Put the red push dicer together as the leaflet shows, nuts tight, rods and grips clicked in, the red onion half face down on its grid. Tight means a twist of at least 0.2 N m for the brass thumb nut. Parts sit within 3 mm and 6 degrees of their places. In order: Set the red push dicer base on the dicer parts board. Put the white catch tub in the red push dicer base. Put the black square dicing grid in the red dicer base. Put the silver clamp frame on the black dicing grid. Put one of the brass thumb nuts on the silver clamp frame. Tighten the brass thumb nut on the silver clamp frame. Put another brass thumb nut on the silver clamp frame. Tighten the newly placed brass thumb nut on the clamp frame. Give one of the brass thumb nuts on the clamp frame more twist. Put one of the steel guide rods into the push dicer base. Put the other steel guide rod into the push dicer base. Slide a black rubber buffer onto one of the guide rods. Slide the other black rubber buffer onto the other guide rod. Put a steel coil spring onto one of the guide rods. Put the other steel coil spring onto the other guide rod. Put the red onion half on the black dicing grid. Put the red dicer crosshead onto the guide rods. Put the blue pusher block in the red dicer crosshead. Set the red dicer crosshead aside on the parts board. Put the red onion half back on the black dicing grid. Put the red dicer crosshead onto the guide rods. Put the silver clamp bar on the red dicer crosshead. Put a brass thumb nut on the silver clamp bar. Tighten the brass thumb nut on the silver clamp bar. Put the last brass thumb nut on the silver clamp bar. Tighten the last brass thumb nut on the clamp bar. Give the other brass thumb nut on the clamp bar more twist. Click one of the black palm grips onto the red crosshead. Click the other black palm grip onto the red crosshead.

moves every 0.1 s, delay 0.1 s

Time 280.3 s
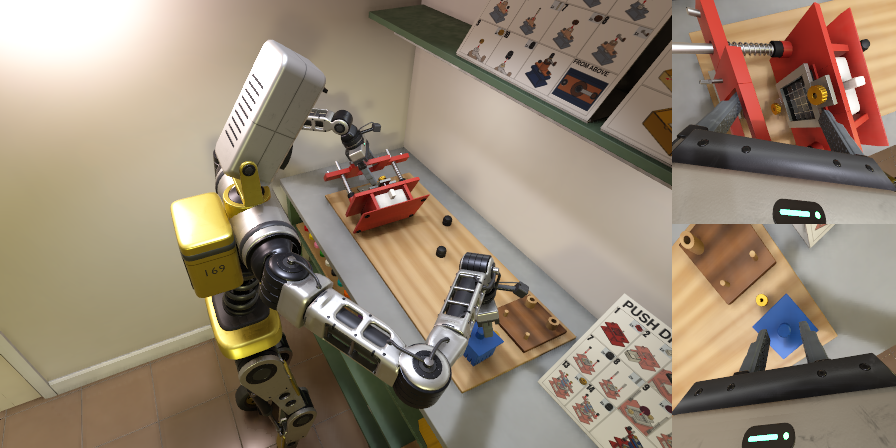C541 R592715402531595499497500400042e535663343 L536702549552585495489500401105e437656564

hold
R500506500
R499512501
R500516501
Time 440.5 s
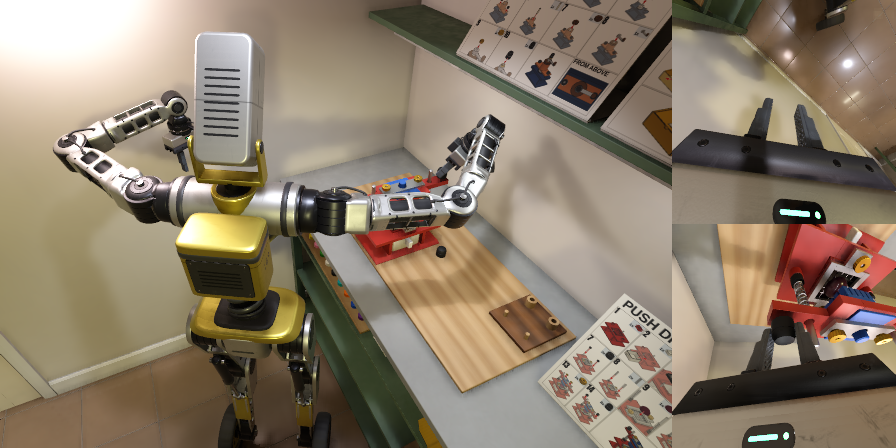C541 R585687526460586530439499421030e573658448 L385688539500600500440499420032e329647497

R500505500
R500505500
R500505500
hold
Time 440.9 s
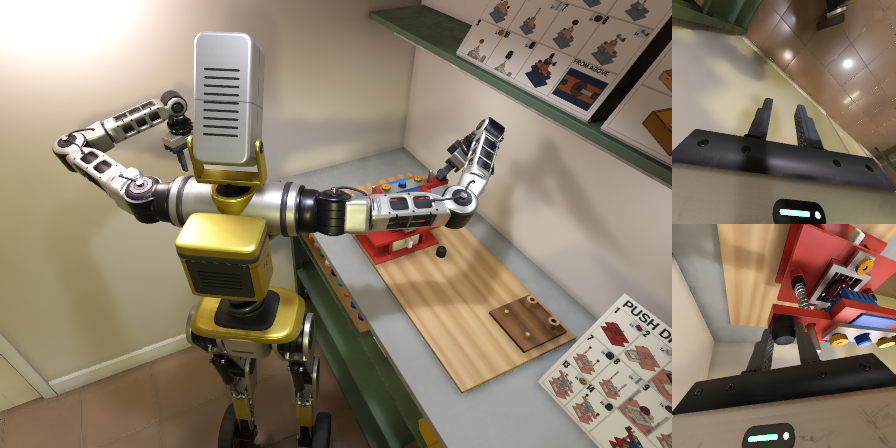C541 R585688525459586531439500421030e573657448 L385688539500600500440499420032e329647497

hold
R500502500
R500499500
hold
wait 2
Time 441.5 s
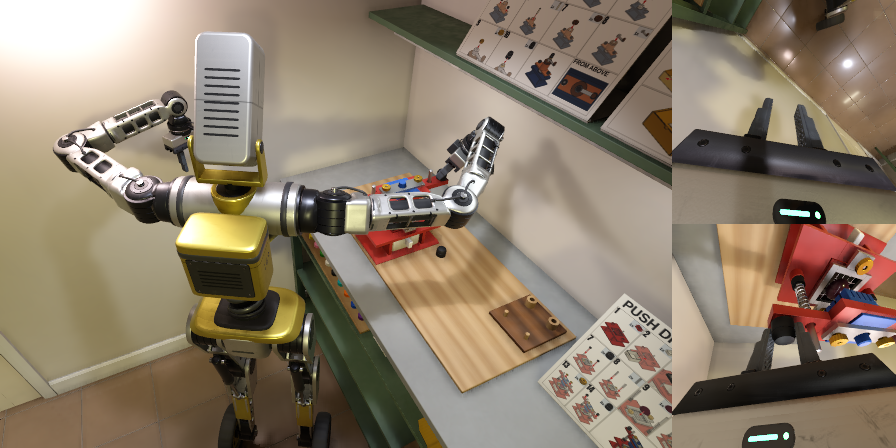C541 R585688526460586530439500421030e573657448 L385688539499600499440499420032e329647497

R500499500500500500514
R500499500500500500512
hold
hold
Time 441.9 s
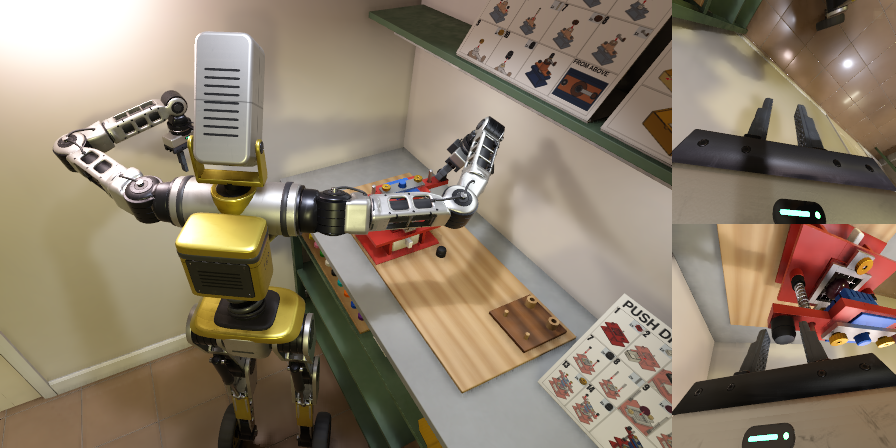C541 R585688525460586530439500421042e573657448 L386688539500600500440499420032e329647497

R500500500
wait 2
R500487500500500500508
R500475499
R503477497
R506488494500499499500
